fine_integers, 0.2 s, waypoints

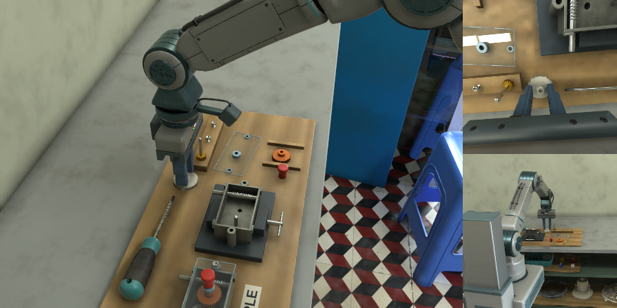R 701 -1 851, 0 1 -100, -13 99 1, 24. Camera 414 541 1438, 26 -70 -67, -94 -34 -1
70115,-99,85115,2064,-31320,-148,2386

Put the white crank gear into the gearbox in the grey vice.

70102,-84,85008,2065,-31358,-107,2386
